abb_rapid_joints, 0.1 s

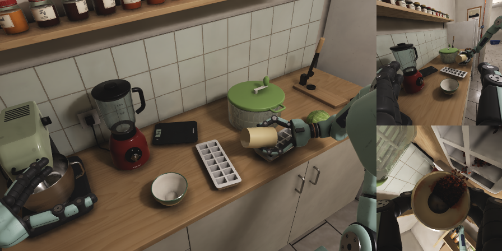R joints 38 33 -9 103 42 94 56, 593 -376 101, 56 81 -18, -71 36 -60, 76, tips 0 -48 176, 15 49 178, -15 52 178. L joints 30 7 -12 106 28 115 -76, 505 341 354, 45 -89 -7, -89 -45 -5, 152, tips 0 92 177, 15 -91 178, -15 -91 178. Torso joints 487. Camera -21 238 806, 73 -33 -59, -47 -88 -9
T_ROB_R: MoveAbsJ [37.6,33.3,-9.0,102.9,42.5,94.0,55.9], vmax, fine, tool0;
T_ROB_R: g_MoveTo 76.2;
T_ROB_R: Set_thumb [0.0,-48.2,176.5];
T_ROB_R: Set_index [15.2,48.9,177.9];
T_ROB_R: Set_middle [-15.2,51.9,177.9];
T_ROB_L: MoveAbsJ [30.3,6.7,-11.9,106.0,28.1,114.5,-76.4], vmax, fine, tool0;
T_ROB_L: g_MoveTo 152.3;
T_ROB_L: Set_thumb [0.0,92.0,176.6];
T_ROB_L: Set_index [15.2,-90.6,178.0];
T_ROB_L: Set_middle [-15.2,-90.6,178.0];
Set_torso [486.6];

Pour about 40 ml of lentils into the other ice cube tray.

T_ROB_R: MoveAbsJ [37.7,33.3,-8.9,102.9,42.5,94.1,55.9], vmax, fine, tool0;
T_ROB_R: g_MoveTo 61.2;
T_ROB_R: Set_thumb [0.0,-25.3,172.4];
T_ROB_R: Set_index [15.2,31.1,175.9];
T_ROB_R: Set_middle [-15.2,32.9,175.8];
T_ROB_L: MoveAbsJ [30.3,6.7,-12.0,106.0,28.1,114.6,-76.4], vmax, fine, tool0;
